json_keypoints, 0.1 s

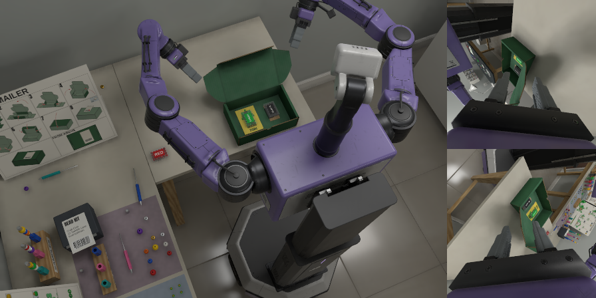R 531 -174 994, -45 47 -76, -70 34 63, 45. L 540 200 975, -58 -48 -65, 73 3 -68, 48. Base. Camera -304 433 2321, 37 -15 -91, -37 -93 0
{"right": {"points": [585.7, -231.0, 1085.2, 554.1, -185.5, 973.8, 508.5, -163.3, 1015.0]}, "left": {"points": [609.8, 257.8, 1053.5, 564.6, 200.8, 952.2, 514.7, 198.9, 998.4]}, "base": [0.0, 0.0, 0.000]}

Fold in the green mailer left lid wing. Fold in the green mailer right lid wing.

{"right": {"points": [585.9, -231.4, 1084.9, 554.3, -185.7, 973.6, 508.6, -163.6, 1014.9]}, "left": {"points": [627.2, 256.1, 1048.5, 579.6, 195.3, 951.0, 531.5, 197.5, 994.8]}}
